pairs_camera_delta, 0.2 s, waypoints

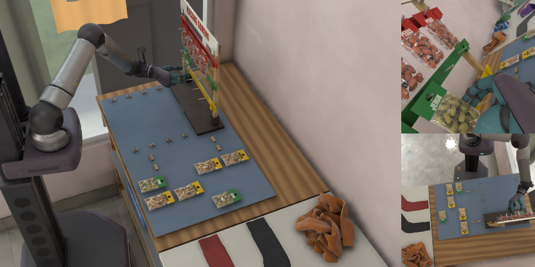R -72 -268 2089, 91 -16 39, 40 63 -67, 48, tips 14 12 125, 24 75 126, 7 75 125, -10 43 57, -22 42 52. Base. Camera 1501, 1 -70 -72

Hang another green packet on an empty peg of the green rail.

position x=+13 y=-2 z=+6 rotation rx=+0.0 ry=-0.1 rz=+0.0 grip=-15 thumb thumb_x=+1 thumb_y=+7 thumb_z=+0 index index_x=-1 index_y=-3 index_z=-1 middle middle_x=+0 middle_y=-3 middle_z=-1 ring ring_x=+0 ring_y=+0 ring_z=+0 little little_x=+0 little_y=+0 little_z=+0 | base forward=+0 left=+0 turn_left=+0.0
